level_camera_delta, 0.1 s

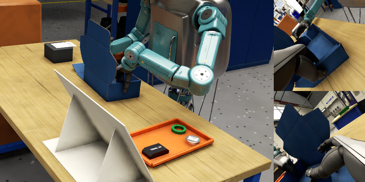R -103 683 1857, 47 8 -88, -87 -9 -48, 68, tips 20 7 125, 21 89 125, 8 90 125. L 4 717 1655, 1 100 -6, 49 -5 -87, 4, tips 17 -32 124, 16 -57 124, 6 -45 58. Base. Camera 765, 4 40 92, 100 -9 0

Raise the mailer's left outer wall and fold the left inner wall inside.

R499507499501500499501t495499500i500500500m496498500 L502517498501500498496t499493498i500500500m500501506 B500500500
